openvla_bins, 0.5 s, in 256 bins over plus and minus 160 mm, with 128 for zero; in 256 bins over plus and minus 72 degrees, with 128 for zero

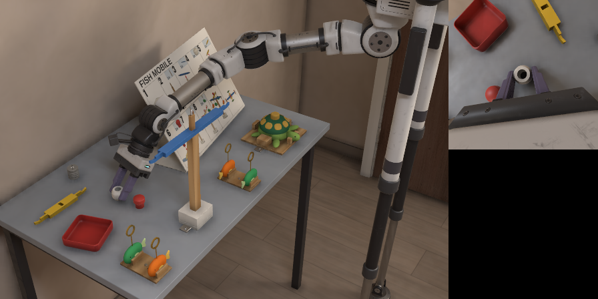R -288 117 1627, -45 89 11, -65 -41 63, 35. Base. Camera 1040, 0 -82 -57

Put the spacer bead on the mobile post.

149 74 72 128 117 121 58 128 128 128
